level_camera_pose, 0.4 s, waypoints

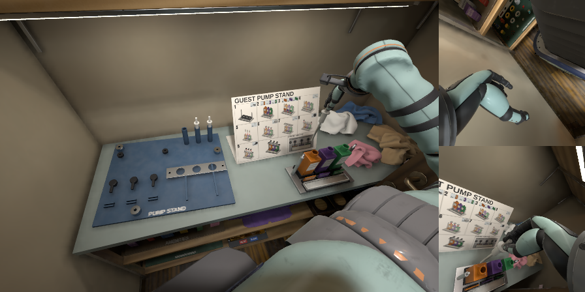R 340 307 449, -3 99 11, 47 -8 88, 0, tips 12 34 104, 21 46 106, 5 40 104. L -289 870 -235, 5 85 -53, 41 -50 -76, 39, tips 13 -4 104, 12 -75 105, 6 -36 62. Base. Head -31 46. Camera 1481, 1 74 67, 100 -2 0
R585577362497599511547492588000t500500500i500500500m500500500 L428717191505585447541450424039t500500500i500500500m500500500 B500500500 E500500

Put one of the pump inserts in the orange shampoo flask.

R595585359499599511551491585000t501506498i498494498m500499500
